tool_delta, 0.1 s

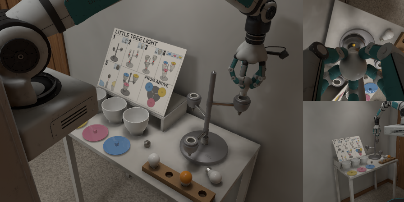R 333 511 891, 0 100 0, -95 0 -30, 38, tips 0 -28 147, 26 -9 146, 16 21 147, -16 22 146, -26 -8 146. Base. Camera 845, 0 55 83, 100 0 0

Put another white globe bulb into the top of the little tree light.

R502500512500500500485t500509495i489502495m492489495r508489494l511505495
